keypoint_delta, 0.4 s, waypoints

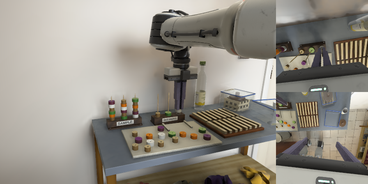R 522 43 648, 0 100 1, 99 0 14, 128. L 172 280 793, 0 100 0, 95 0 32, 8. Base. Camera 343, 0 26 96, 100 1 0

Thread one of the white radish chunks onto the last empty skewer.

R498501504501501499501500499 L498535503504501497496501494 B500500500
